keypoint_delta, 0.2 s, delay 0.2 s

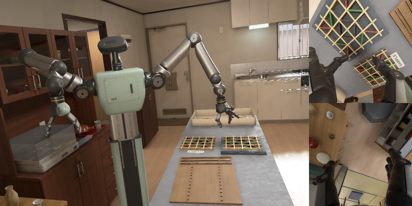R -473 330 1136, 0 100 0, 97 0 23, 126, tips 0 -75 145, 23 74 147, 0 74 147, -23 74 147. L 416 516 1585, 12 99 5, -87 13 -48, 59, tips 0 39 145, 23 -102 129, 0 -38 147, -23 -97 134. Base. Camera 687, -2 20 98, 99 11 0

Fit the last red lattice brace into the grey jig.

done
